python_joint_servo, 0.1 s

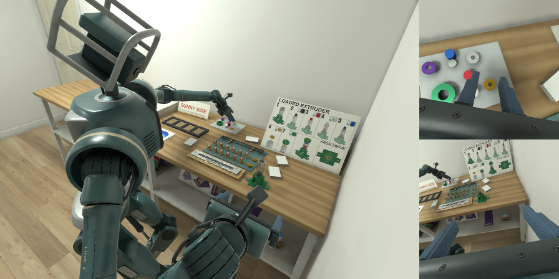R joints -2 54 46 118 -67 88 -27, 370 -353 1130, 54 73 -41, 78 -62 -7, 110. L joints 40 68 -40 70 -119 51 21, 559 597 878, 56 21 -80, 35 -94 0, 34. Torso joints 385. Base. Camera 219 -679 1510, 14 84 -52, 99 -13 4
right.servo_j([-0.041, 0.947, 0.805, 2.057, -1.166, 1.529, -0.468])
right.gripper.move(0.110)
left.servo_j([0.699, 1.179, -0.705, 1.229, -2.080, 0.886, 0.360])
left.gripper.move(0.034)
torso.move(0.385)
base.move(0.000, 0.000, 0.000)

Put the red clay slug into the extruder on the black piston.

left.servo_j([0.723, 1.153, -0.699, 1.099, -2.042, 0.862, 0.256])
